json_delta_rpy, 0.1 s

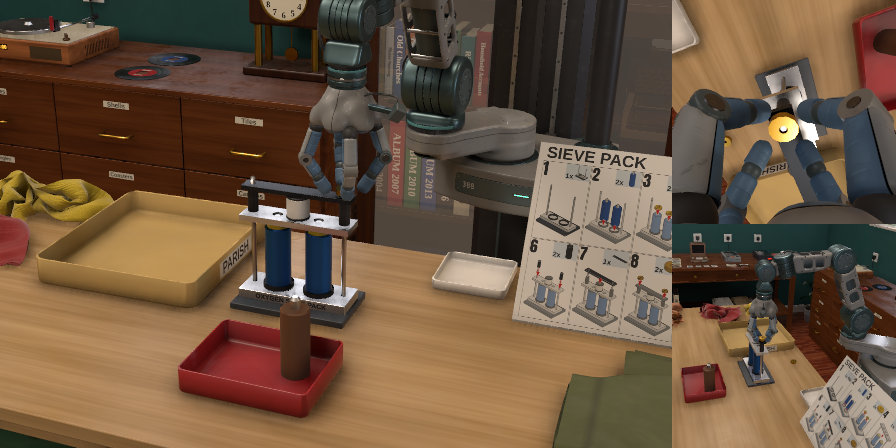R 603 -52 231, 0 0 -100, 60 -80 0, 41, tips 0 -30 157, 30 0 157, 0 30 158, -30 0 157. Base. Camera 1859 668 777, -79 -46 -39, -51 86 1

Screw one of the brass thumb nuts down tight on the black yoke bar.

{"arm": {"rotation": {"roll": 0.0, "pitch": 0.0, "yaw": 12.5}}}
